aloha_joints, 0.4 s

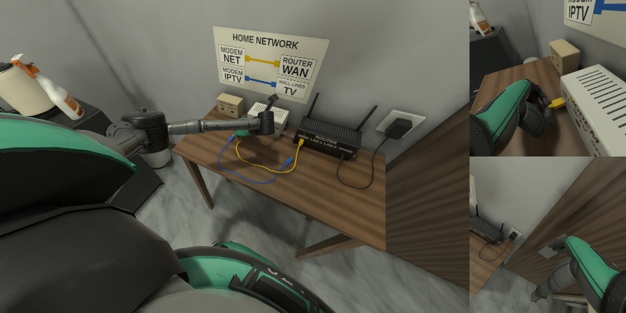R joints 102 62 -40 90 75 -113 19, 458 -382 518, 0 1 -100, 100 0 0, 96, tips 15 -12 123, 21 106 124, 4 106 125, -13 107 122, -28 104 102. L joints 60 37 -77 89 21 -96 150, 575 246 26, 45 0 -89, -1 -100 0, 0, tips 17 -39 106, 19 -56 108, 7 -44 74, -10 -40 66, -21 -39 60. Torso joints 275. Base. Head 29 48. Camera 108 37 521, 51 32 -80, 48 -88 -4
[1.056, 0.646, -1.339, 1.545, 0.360, -1.683, 2.616, 0.00, 0.017, -0.039, 0.106, 0.019, -0.056, 0.108, 0.007, -0.044, 0.074, -0.010, -0.040, 0.066, -0.021, -0.039, 0.060, 1.788, 1.077, -0.690, 1.567, 1.315, -1.969, 0.333, 1.00, 0.015, -0.012, 0.123, 0.021, 0.106, 0.124, 0.004, 0.106, 0.125, -0.013, 0.107, 0.122, -0.028, 0.104, 0.102, 0.275, 0.000, 0.000, 0.000, 0.501, 0.846]

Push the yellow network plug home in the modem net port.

[1.056, 0.645, -1.339, 1.543, 0.360, -1.683, 2.615, 0.00, 0.018, -0.043, 0.104, 0.020, -0.051, 0.106, 0.007, -0.044, 0.072, -0.010, -0.040, 0.064, -0.021, -0.039, 0.058, 1.788, 1.076, -0.690, 1.567, 1.315, -1.969, 0.333, 1.00, 0.015, -0.012, 0.123, 0.021, 0.106, 0.124, 0.004, 0.106, 0.125, -0.013, 0.107, 0.122, -0.028, 0.104, 0.102, 0.275, 0.000, 0.000, 0.000, 0.501, 0.846]
